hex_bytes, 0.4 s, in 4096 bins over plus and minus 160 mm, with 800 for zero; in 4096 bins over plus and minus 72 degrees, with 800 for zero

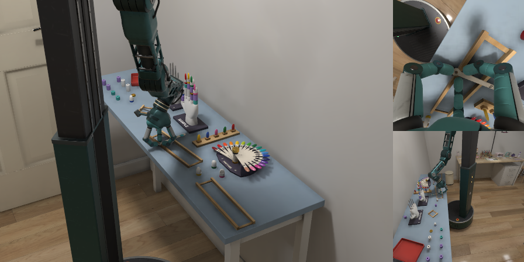R -149 1081 1747, 1 100 1, 81 -1 58, 20, tips 0 -19 136, 16 9 136, -15 9 136. Base. Camera 1870, 0 50 86, 100 1 0

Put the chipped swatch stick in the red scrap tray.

8048037FF8097FC7FDE5A80082E8037D77EA7FE8227EF807800800800
